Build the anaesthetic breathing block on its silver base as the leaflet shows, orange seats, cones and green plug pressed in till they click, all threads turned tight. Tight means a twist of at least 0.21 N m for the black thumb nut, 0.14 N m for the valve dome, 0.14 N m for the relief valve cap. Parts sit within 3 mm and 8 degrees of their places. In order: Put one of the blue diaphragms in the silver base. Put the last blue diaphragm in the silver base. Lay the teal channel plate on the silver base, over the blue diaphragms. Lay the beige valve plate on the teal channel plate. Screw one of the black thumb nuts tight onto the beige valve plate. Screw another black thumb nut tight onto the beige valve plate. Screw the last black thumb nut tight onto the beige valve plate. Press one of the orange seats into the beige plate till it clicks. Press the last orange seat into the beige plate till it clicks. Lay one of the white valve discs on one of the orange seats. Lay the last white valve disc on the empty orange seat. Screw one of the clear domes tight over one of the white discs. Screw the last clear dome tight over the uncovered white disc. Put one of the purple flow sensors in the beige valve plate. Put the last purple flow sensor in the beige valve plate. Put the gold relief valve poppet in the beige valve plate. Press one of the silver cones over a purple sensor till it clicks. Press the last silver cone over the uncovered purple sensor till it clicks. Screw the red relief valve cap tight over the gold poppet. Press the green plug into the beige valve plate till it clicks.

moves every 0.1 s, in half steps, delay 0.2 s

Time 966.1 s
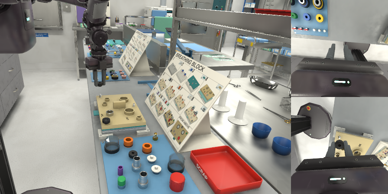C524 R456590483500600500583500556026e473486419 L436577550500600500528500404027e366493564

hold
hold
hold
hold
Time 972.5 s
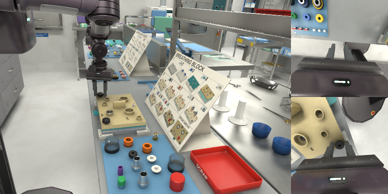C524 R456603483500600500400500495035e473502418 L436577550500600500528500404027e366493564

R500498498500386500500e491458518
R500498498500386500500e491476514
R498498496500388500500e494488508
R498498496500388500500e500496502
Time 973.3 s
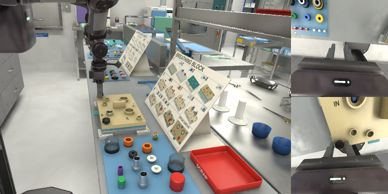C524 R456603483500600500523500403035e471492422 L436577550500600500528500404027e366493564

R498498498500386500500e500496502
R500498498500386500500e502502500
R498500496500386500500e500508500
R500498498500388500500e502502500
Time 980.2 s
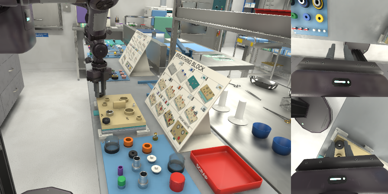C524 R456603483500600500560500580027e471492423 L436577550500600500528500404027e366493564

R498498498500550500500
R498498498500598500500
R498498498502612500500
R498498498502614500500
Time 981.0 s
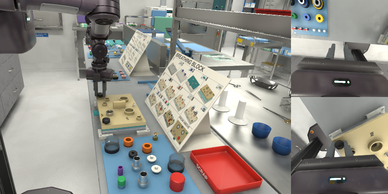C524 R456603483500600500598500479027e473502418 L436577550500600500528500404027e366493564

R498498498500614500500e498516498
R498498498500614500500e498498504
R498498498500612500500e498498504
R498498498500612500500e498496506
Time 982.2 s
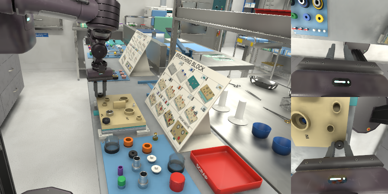C524 R456603483500600500405500470027e474509416 L436577550500600500528500404027e366493564

R498498498500614500500e498508500
R498498498500606500510
R498498498500566500508
hold
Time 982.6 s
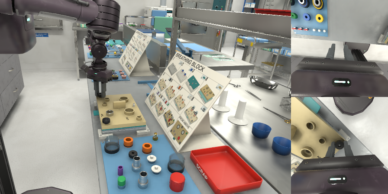C524 R456603483500600500415500553027e474510416 L436577550500600500528500404027e366493564

hold
R500500496500492500500
R500500496500452500500e500482508
R500498496500408500500
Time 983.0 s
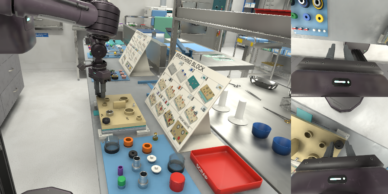C524 R456603483500600500426500568035e473512415 L436577550500600500528500404027e366493564

R500498498500388500500
R498498498500386500500e497464516
R498498498500386500500
R498498496500386500500
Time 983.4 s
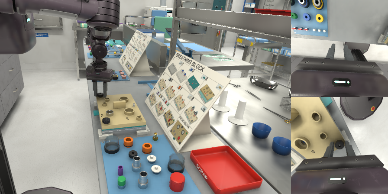C524 R457603483500600500400500505035e474507417 L436577550500600500528500404027e366493564

R498498496500386500500e493464520
R500498498500386500500
R500498498500386500500
R500498498502386500500e494476510
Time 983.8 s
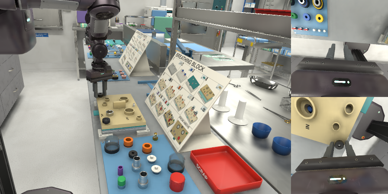C524 R456603483500600500433500426035e473499420 L436577550500600500528500404027e366494564

R498498496502386500500e494490506
R498500496500388500500e496498506 Le506500500
R498498496500388500500e498498504
R500496498500386500500e500500502
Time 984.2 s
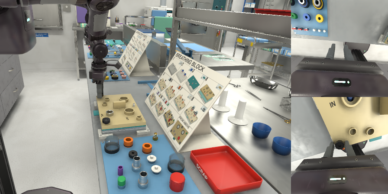C524 R456604483500600500514500401035e471493422 L436577550500600500528500404027e366493564

R498502496500386500500e502508500
R498500498500386500500e500502502
R500498498500386500500e498496504
R498498498500386500500e500500502
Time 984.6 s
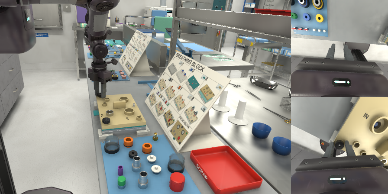C524 R456603483500600500585500448035e471493422 L436577550500600500528500404027e366493564

R498498498500386500500e500502502
R498498498500386500500e502506500
R500498496500386500500e500496502
R500498496500386500500e500496502
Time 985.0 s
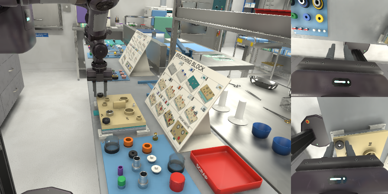C524 R456603483500600500595500533035e471493423 L436577550500600500528500404027e366493564

R498498498500386500500e500500502
R498500498500396500465
R498498498500436500500
R498498498500478500500
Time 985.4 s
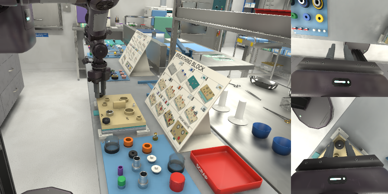C524 R456603483500600500536500593035e471492422 L436577550500600500528500404027e366493564

hold
hold
hold
hold
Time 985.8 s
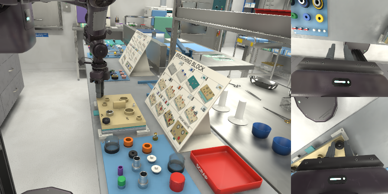C524 R456603483500600500518500598026e470490424 L436577550500600500528500404027e366493564

hold
R500498498500548500500
R500498498500596500500
R500498498502612500500
R500498498502614500500
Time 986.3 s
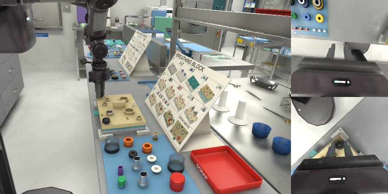C524 R456603483500600500542500591025e471492423 L436577550500600500528500404027e366493564

R500498498500614500500
R500498498500612500500
R498498498502612500500
R498498498500614500500
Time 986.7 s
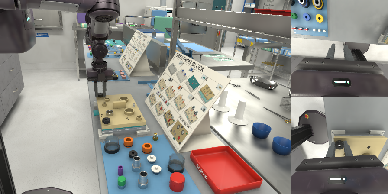C524 R456603483500600500597500526025e473500419 L436577550500600500528500404027e366493564

R498498498500614500500
R498498498500614498500e498516498
R498498498500612498500e498496504
R498498498500612500500e498500504
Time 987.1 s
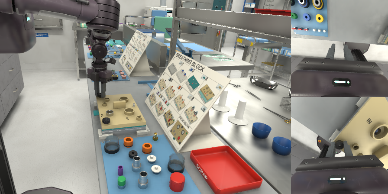C524 R457603483500600500581500442025e473509416 L436577550500600500528500404027e366493564

R498498498500614500500e498500504
R498498498500614500500e498502504
R498498498500612500500e498504502
R498498498500612500500e498496504
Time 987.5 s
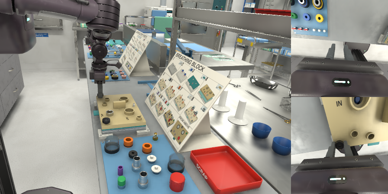C524 R457603483500600500508500400025e474509416 L436577550500600500528500404027e366493564

R498498498500614500500e498498504
R498498498500614500500e496502508
R498498498500614500500e496502508
R498498498500614500500e498502502
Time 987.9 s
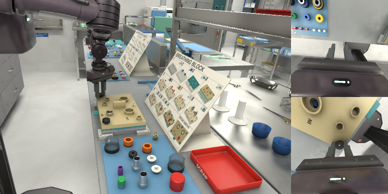C524 R457604483500600500429500430025e474509416 L436577550500600500528500404027e366493564

R498498498500614500500e498498504
R498498498500608500500
R498498496500570500500e498510500
hold
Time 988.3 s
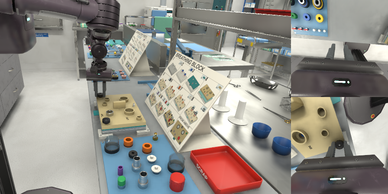C524 R456604483501600500400501507026e473509416 L436577550500600500528500404027e366493564

R498498496
hold
R498498496500502500510
R498498496500502500509
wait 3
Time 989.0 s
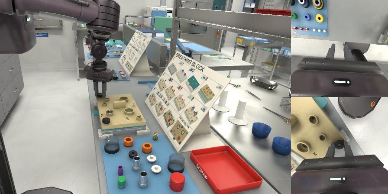C524 R456604483500600500404500527027e473510416 L436577550500600500528500404027e366493564

hold
hold
hold
R500482498e500480508
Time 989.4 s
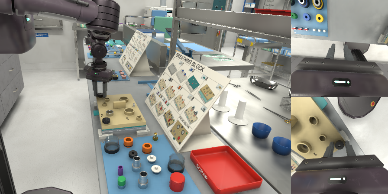C524 R456603483500600500404500527036e473510416 L436577550500600500528500404027e366493564

R502464494500498500500e506454502
R509448476500488500500e514432489
R522444451500474500500e521412467
R537462420500458502500e527426437
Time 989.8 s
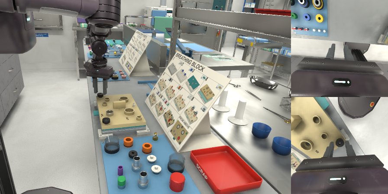C524 R457598482500600500403500525036e474505416 L436577550500600500528500404027e366493564

R546488398500448502500e528452415
R549498392500442500500e524472407
R551500392500440500506e518486403
R549500394500442500500e510480401
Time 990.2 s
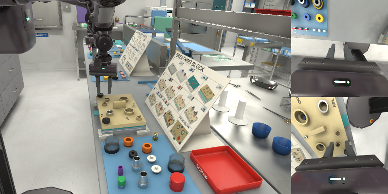C524 R466592464500600500400500492036e480489402 L436577550500600500528500404027e366493564

R549500394500442500500e500474408
R549500394500440500500e494476408
R549500394500440500500e488478410
R549500392500440500500e482494409
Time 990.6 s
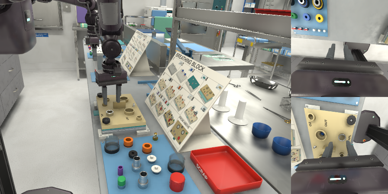C524 R477592440500600500414500448042e482484380 L436577550500600500528500404027e366493564

R551500392500440500500e476512401
R551500392498440498500e470522401
R549500394500440498500e464534408
R547500394500442500500e460528418
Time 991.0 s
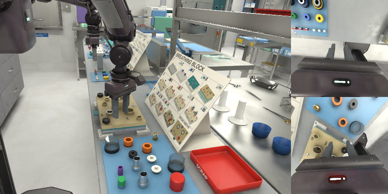C524 R489592417500600500446500416042e478483357 L436577550500600500528500404027e366493564

R546504400498446500500e465512441
R533526428498460500500e481524467
R518546463500478498500e495532488
R505546484500490498500e504528504
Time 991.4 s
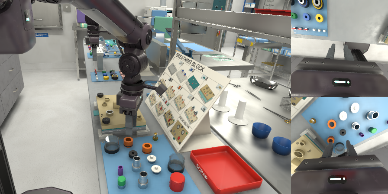C524 R499594395500600500485500401042e469488339 L436577549500600500528500404027e366493564

R500530496e504520504
R498512500e504512506
Re502504502
hold
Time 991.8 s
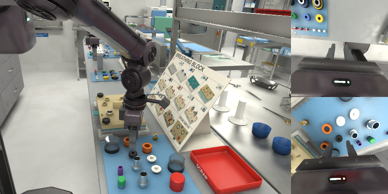C524 R501602391500600500492500400042e468494337 L436577550500600500528500404027e366493564

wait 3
R498500500
hold
R498500500
hold
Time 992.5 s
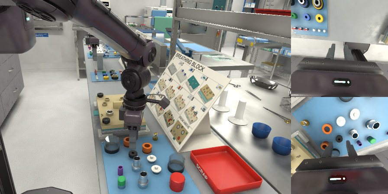C524 R501602392500600500492500400042e468494337 L436577550500600500528500404027e366493564

hold
R498510500
R496526500
R498542498
R498552498
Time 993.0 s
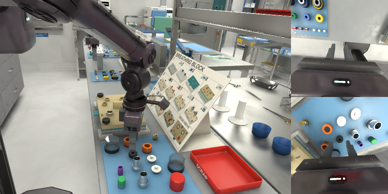C524 R501604392500600500492500400042e469495338 L436577550500600500528500404027e366493564

R498542498500500500500
R498526498
R500512498
R498502500
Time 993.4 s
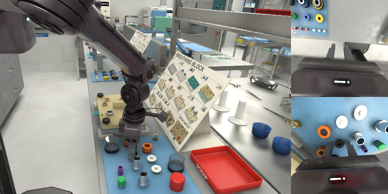C524 R501614392500600500492500400042e471499341 L436577550500600500528500404027e366493564

hold
R498498500500500500460
R498498498500500500460
R498498498500500500460
R498498498500500500464
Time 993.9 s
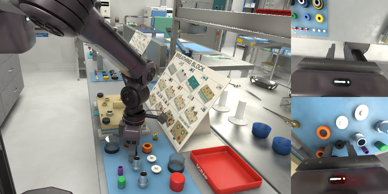C524 R501615392500600500492500400042e471500341 L436577550500600500528500404027e366493564

hold
hold
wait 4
R500484498
R500462500
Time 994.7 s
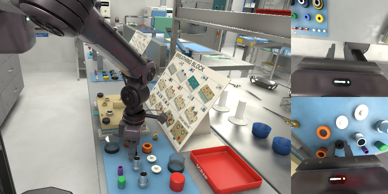C524 R501615392500600500492500400026e471500341 L436577550500600500528500404027e366493564

R498432506500496500500
R497414518500486500500e498460496 Le506498500
R494430554500458500500e519462531
R492460590500432500500
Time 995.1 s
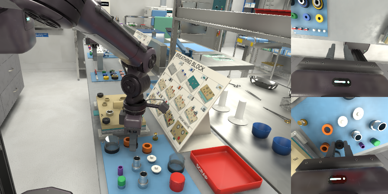C524 R501604393500600500495500400026e470496339 L436577550500600500528500404027e366493564

R495478612500420500500
R495482616500416500500
R493482614500416500500
R491480613500418500500e527482609
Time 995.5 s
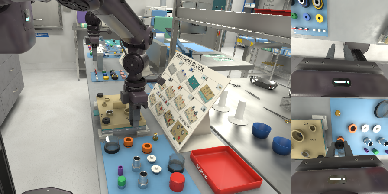C524 R500595414500600500546500411026e476490350 L436577550500600500528500404027e366493564

R491480613502416500500e517478613
R493482610502416500500
R493482608502420500500
R495484602500424500500
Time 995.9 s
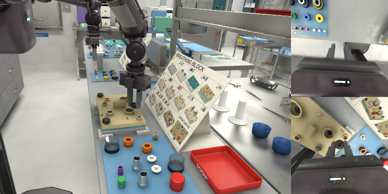C524 R499591440500600500590500457026e482486374 L436577550500600500528500404027e366493564

R496492580500438500500
R495498558502456500500
R497508528502476500500
R498516504
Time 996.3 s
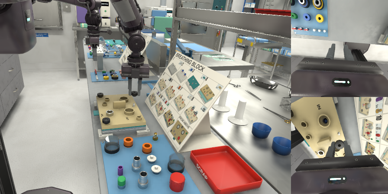C524 R498589461499600499600501508026e481483396 L436577550500600500528500404027e366493564

R498512496
R498504496
hold
hold
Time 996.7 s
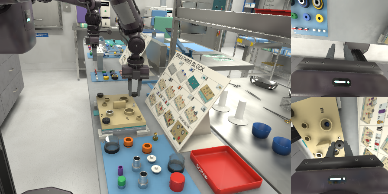C524 R497592463499600500599501515026e480485400 L436577550500600500528500404027e366493564

hold
hold
hold
R500498494
hold
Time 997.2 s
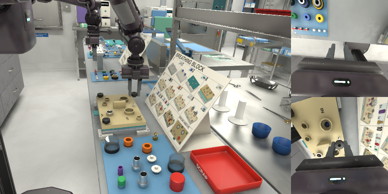C524 R497592463500600500599501515026e480485400 L436577550500600500528500404027e366493564

hold
hold
R498502498500488498500
R498506498500474498500
